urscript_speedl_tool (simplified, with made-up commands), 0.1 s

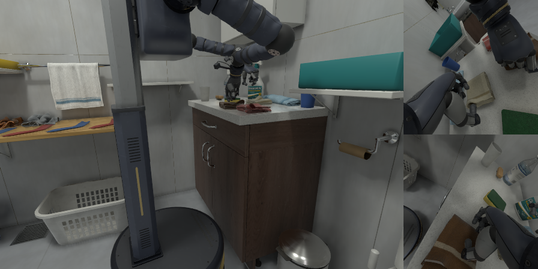R 152 113 1072, 3 98 -19, -15 19 97, 24, tips 17 20 106, 17 75 108, 6 44 75, -10 40 66, -21 39 60. L 279 39 1197, 10 99 5, -48 0 88, 24, tips 17 -20 106, 16 -75 108, 6 -43 74, -10 -40 66, -22 -39 59. Base. Camera 1000, -1 26 97, 100 3 0

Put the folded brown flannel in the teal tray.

right: speedl(in_tool([0.008, 0.010, 0.020, 0.00, 0.00, 0.00]), a=5)
right: rq_move(190)
right: set_thumb([0.000, 0.000, 0.000])
right: set_index([0.000, 0.000, 0.000])
right: set_middle([0.000, 0.000, 0.000])
right: set_ring([0.000, 0.000, 0.000])
right: set_little([0.000, 0.000, 0.000])
left: speedl(in_tool([0.000, 0.000, 0.000, 0.00, 0.00, 0.00]), a=5)
left: rq_move(189)
left: set_thumb([0.000, 0.000, 0.000])
left: set_index([0.000, 0.000, 0.000])
left: set_middle([0.000, 0.000, 0.000])
left: set_ring([0.000, 0.000, 0.000])
left: set_little([0.000, 0.000, 0.000])
set_base([0.000, 0.000, 0.00])
